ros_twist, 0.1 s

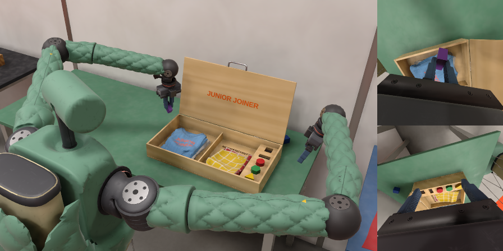R 751 -543 211, -1 34 -94, -100 -3 0, 100. L 790 145 194, 6 8 -100, 90 -43 2, 19. Base. Camera -533 -788 1172, 70 44 -56, 52 -85 0

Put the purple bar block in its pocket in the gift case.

right_twist: {linear: {x: 0.000, y: 0.000, z: 0.000}, angular: {x: 0.00, y: 0.00, z: 0.00}}
right_gripper: {position: 0.100}
left_twist: {linear: {x: -0.004, y: -0.208, z: 0.003}, angular: {x: -0.35, y: 0.12, z: 0.37}}
left_gripper: {position: 0.013}
cmd_vel: {linear: {x: 0.000, y: 0.000}, angular: {z: 0.00}}
